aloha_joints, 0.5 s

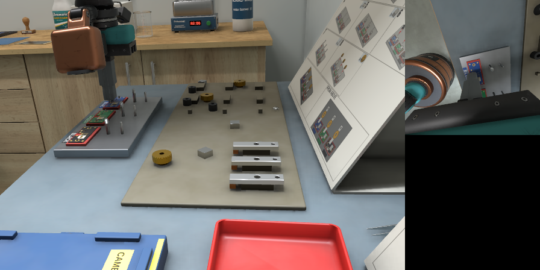R joints -8 4 103 0 72 111, 685 85 37, 0 0 -100, 97 -23 0, 0. Camera 769 -625 230, 11 92 -38, 99 -14 -5
[-0.135, 0.078, 1.806, 0.001, 1.257, 1.935, 0.00]

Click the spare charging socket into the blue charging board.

[-0.135, 0.082, 1.816, 0.001, 1.244, 1.934, 0.00]
